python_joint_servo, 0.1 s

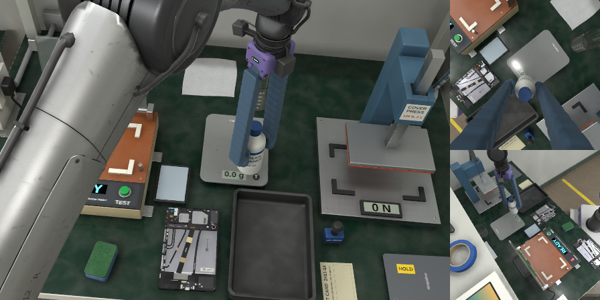R joints 71 53 74 0 53 -71, 300 -800 154, -1 2 -100, 0 -100 -2, 56. Torso joints 231. Camera -154 -232 1103, 41 -43 -80, -66 -75 6
arm.servo_j([1.243, 0.933, 1.296, -0.007, 0.933, -1.241])
arm.gripper.move(0.056)
torso.move(0.231)

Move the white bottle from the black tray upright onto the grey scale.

arm.servo_j([1.206, 0.990, 1.168, 0.003, 0.987, -1.209])
arm.gripper.move(0.046)
